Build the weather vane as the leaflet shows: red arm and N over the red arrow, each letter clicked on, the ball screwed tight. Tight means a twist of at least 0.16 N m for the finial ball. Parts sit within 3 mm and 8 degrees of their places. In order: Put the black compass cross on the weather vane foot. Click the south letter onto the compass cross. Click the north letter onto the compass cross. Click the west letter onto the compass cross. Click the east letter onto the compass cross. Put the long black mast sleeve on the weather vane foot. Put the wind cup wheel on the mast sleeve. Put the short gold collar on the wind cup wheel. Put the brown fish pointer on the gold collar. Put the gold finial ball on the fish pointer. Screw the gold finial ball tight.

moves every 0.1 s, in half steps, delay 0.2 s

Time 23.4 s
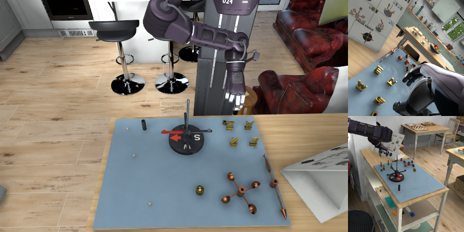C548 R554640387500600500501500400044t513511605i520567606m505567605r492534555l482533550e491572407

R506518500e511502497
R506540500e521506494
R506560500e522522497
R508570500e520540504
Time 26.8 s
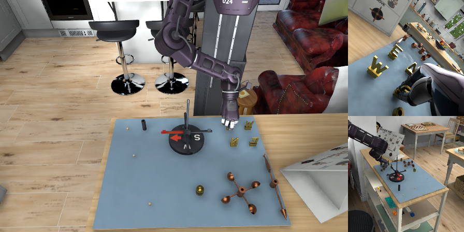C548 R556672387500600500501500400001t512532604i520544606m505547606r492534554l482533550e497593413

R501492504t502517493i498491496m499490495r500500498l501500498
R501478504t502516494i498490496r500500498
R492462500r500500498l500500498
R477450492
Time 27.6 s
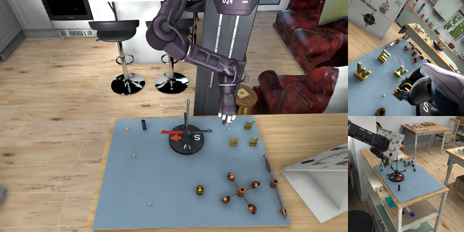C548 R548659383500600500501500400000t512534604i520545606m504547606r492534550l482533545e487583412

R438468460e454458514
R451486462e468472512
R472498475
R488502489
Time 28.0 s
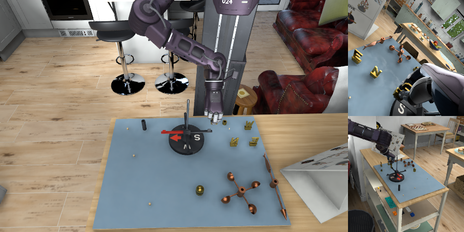C548 R534651375500600500501500400000t512534604i519545606m504547606r492534548l482534543e477573415

Ri498489495r500501499l500501500
hold
hold
hold
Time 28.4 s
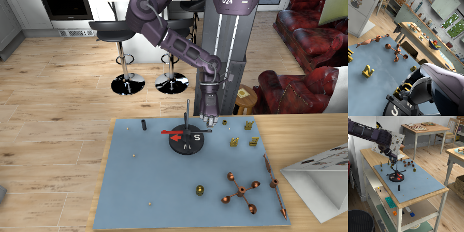C548 R532652374500600500501500400000t512534604i519545606m504547606r492535547l482535543e476573415

hold
hold
R505500503
hold
R502500501
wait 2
R502504506491500498500
R502508508485500498500t501515494m500489494r499501500
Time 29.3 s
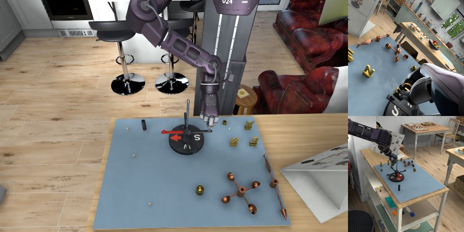C548 R533652374500600500501500400000t512534604i519545606m504547606r492535547l482535543e477573415

R501512510480498498500
R500510508483498499500
R502512506489498499500
R503514503496500499500
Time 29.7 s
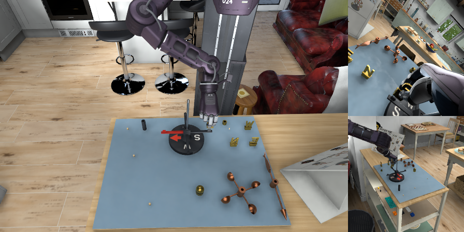C548 R532654375501600490501490400000t512534604i519545606m504546606r491536547l482535543e475578418

R502516501
R502516501
R502510501
R502504501
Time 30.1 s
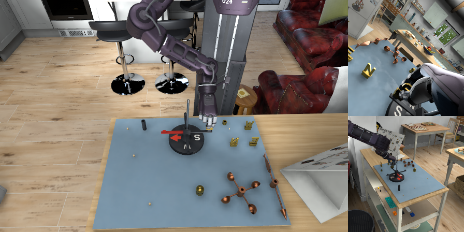C548 R532657375502599487501487401000t512534604i519545606m504546606r491536547l482535543e475581419

hold
hold
hold
R504506501501498504500
R506514500500498508500e517502488
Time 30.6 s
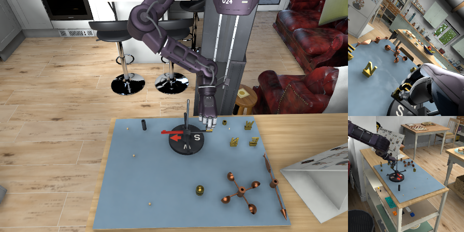C548 R533658375502599487501487401000t512534604i519545606m504546606r491536547l482535543e475582419

R506518498500500508500
R504518499
R502520501
R502524501
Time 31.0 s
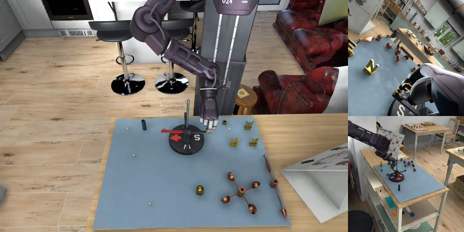C548 R533660375497599487502487401000t512534604i519545606m504546606r491536547l482535543e478582417

R502522501
R502518501t503516493i498490496m501490495
R502508501
R502496499503498497500
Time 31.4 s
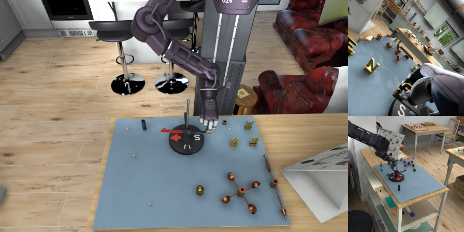C548 R533661375497599486502487401000t512534604i519545606m504547606r491536547l482535543e479583417

R500488500502498493500
R500484500501500489500
R501486502500500492500
hold
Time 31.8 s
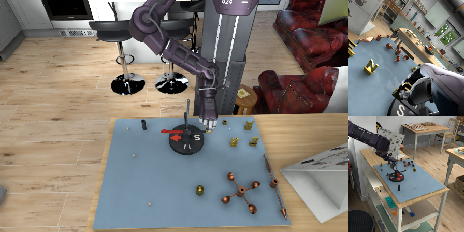C548 R533659374501599488502488401000t512534604i519545606m505547606r491536547l482535543e476582418

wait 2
Rt501512495i499492497m500492496
R504500501500498500500t500504499i500497499m500497499
R504498501t500499500i500501500m500501500
R502494501500500500500t500497500i500503500m500504500
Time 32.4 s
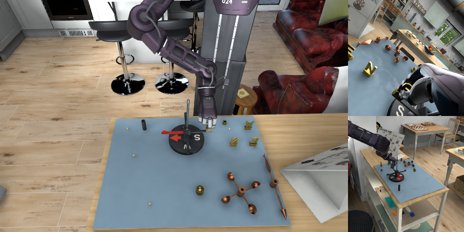C548 R532658374503599488502488401000t512534604i520545606m506547606r491536547l482535543e475581419

R502478501500502500500t500495500i500505500m500506500e496482495
R502464501t501489500i499512499m500509500r500498502l501498502
R511458501t501492500i500509499r501497503l500499502
R523462499502500501500r500500504l500498505
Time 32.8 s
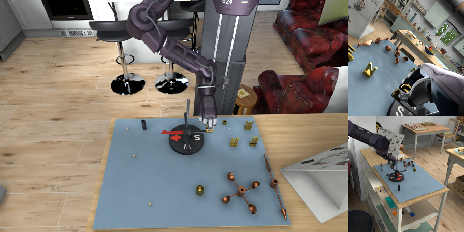C548 R533654374503599488502488401011t512528604i520551606m506552606r491536547l482535543e475578418

R548480492507500502500i501501500r500500503l500499503
R573500484509500503500m500500499r500500502e565502460
R587524476514502504500r500500502l501500501e589512455
R589538469514502504500t500500501i500499500r500500502l501500501e595520461
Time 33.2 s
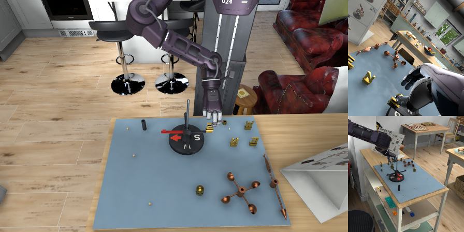C548 R539649373502600491502491400021t513523604i520557605m505557606r491535551l482533547e481577413

R572538474511502503500e579524476
R549528483506500500500r500500502l500500501e556516485
R525514493l500500502e527510494
hold
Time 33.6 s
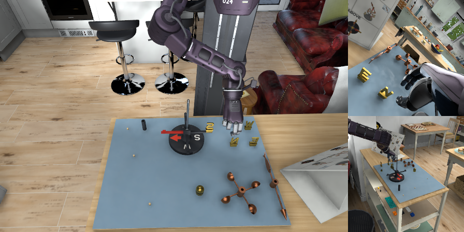C548 R556657368500600500501500400021t513523605i520556605m505556605r492534554l482533548e497580407

Rr500500501
hold
hold
hold
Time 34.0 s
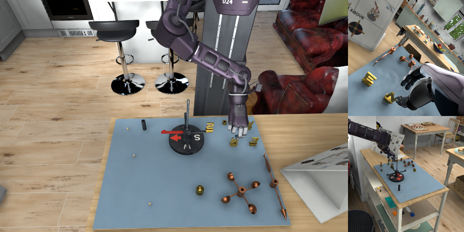C548 R556658367500600500501500400021t513523605i520556605m505556605r492534555l482533550e498581407

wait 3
R501518502i500499500m500499500
R501540502501500502500
R502556501
R502558501
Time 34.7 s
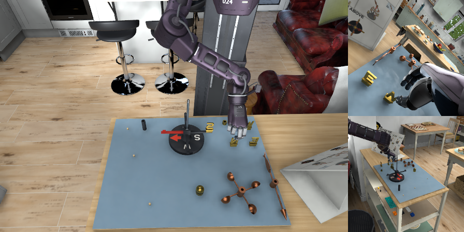C548 R556661367500600500501500400020t513523605i520555605m505556605r492534555l482533550e499584408

R502550501
R501536502
R503520503
hold
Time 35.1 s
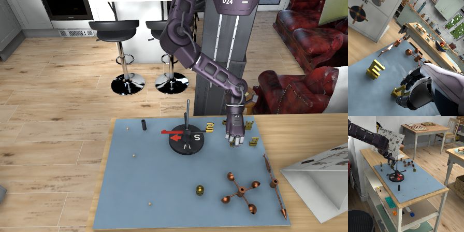C548 R556672367500600500501500400020t513523605i520555605m505555605r492534555l482533550e502591410

R502500501
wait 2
Rt500506499i500496500m500496500
hold
Rt500505500i500495500m500496500
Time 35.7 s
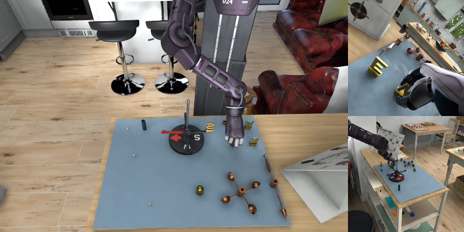C548 R556673367500600500501500400019t513523605i520555605m505555605r492534555l482533550e503591410

Rt500504500i500495500m500496500
Ri500495500m500496500
Rt500504500i500495500m500496500
Rt500504500i500495500m500495500
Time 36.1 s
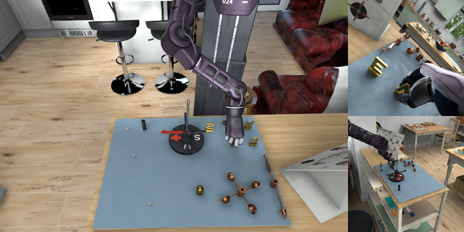C548 R556673367500600500501500400006t513530604i520548605m505549605r492534555l482533550e503591410

Rt500504500i500495500m500495500
Rt500501500i500498500m500499500
Rt500508497i499496498m499497498r500500499l500500499
Rt501515494i498494497m499494496r500500498l500500498
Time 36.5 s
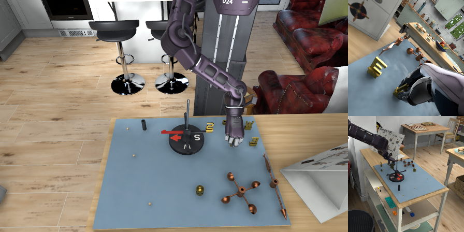C548 R556672367500600500501500400002t513531605i521545606m506546606r492534555l482533550e503591410

Rt502518492i497492496m499492495l501500498
R501492502r500500498l501500498
R501476502i498490496m499490495r500500498l501501498
R489456497t502515494m500489495r500500498
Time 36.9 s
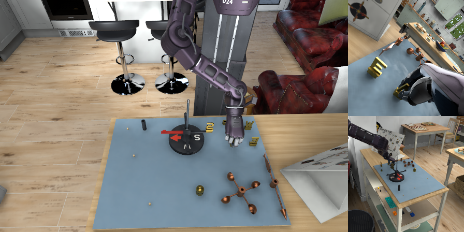C548 R556672367500600500501500400000t513534604i519546606m505548606r492534553l482533548e502591410

R469438488i498489496r500500498l500500498
R444428475
R425424466i497491496m498489494r500500498l500500498e433434499
R413428459e429430507
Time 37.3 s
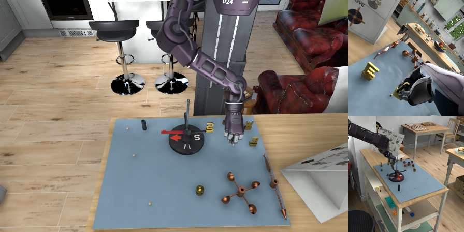C548 R552663365500600500501500400000t513534604i521544605m506547606r492534551l482533546e495584409

R408432459e434434511
R407438461t503516493m500492495r500501498l500501498e437442519
R402442465e437442525
R396452479e435450534
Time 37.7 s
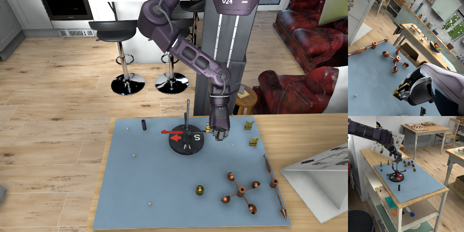C548 R534649357500600500501500400000t512533604i520544605m504545605r492534549l482534545e481570412

R391466497e434462543
R394488522t503516494r500501499l500501500e431478554
R404514548e432500564
R416536569e437518569
